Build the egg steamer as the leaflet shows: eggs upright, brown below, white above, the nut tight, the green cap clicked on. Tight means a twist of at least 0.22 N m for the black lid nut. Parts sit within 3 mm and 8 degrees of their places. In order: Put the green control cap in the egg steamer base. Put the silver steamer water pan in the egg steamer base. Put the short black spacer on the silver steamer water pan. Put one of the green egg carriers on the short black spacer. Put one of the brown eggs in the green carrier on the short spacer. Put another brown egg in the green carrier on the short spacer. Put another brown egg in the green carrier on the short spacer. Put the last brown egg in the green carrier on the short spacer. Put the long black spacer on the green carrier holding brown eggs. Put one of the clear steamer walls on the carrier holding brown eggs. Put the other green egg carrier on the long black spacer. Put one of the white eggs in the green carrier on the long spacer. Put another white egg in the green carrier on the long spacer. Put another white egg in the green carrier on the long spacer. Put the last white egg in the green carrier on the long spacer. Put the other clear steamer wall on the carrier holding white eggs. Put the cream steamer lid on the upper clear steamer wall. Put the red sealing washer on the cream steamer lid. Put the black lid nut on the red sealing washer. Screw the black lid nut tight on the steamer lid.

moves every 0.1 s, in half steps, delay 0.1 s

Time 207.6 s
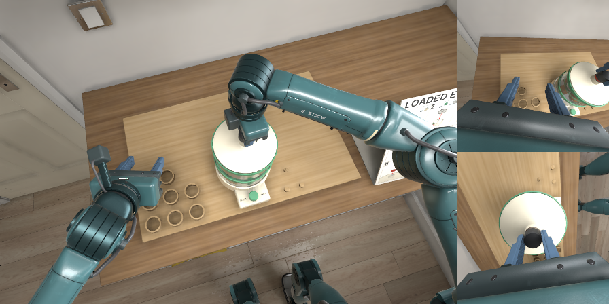C569 R508645317501600500522500402033e576596286 L454633299501569573600501497054e418610193

R500500500500546500500
hold
hold
hold
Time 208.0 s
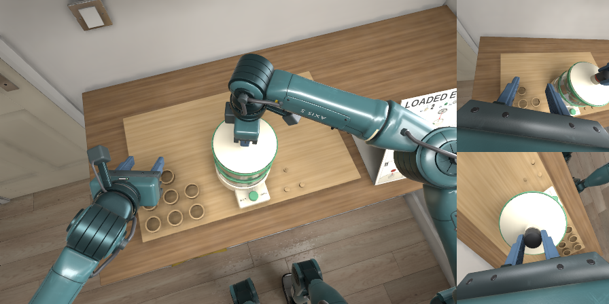C569 R508645317501600500491500400033e576595286 L454633299501569573600501497054e418610193

hold
hold
R500502500
hold
hold
R500502500498500499514
R500502500498500499510
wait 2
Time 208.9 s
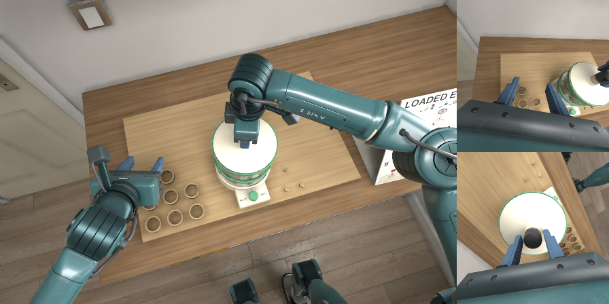C569 R508645317501600499491499400043e575595286 L454633299501569573600501497054e418610193

R500500500500474500500
R500500500500432500500
R500500500500400500500
R500500500500388500500
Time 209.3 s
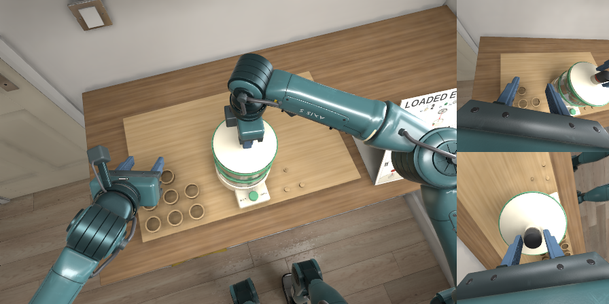C569 R508645317501600499523499403043e575596286 L454633299501569573600501497054e418610193

R500500500499386502500
R500500500499388502500
R500500500500388500500
R500500500500386500500
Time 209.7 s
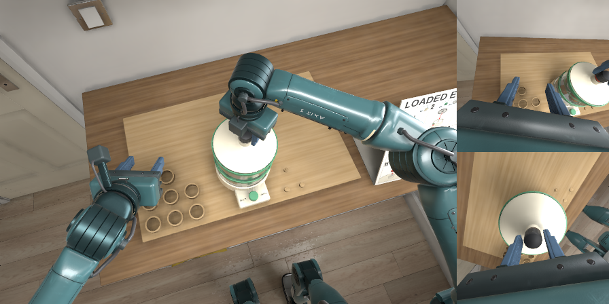C569 R508645317501600499587499450043e576598287 L454633299501569573600501497054e418610193

R500500500500386500500
R500500500500388500500
R500500500499388502500
R500500500499386502500
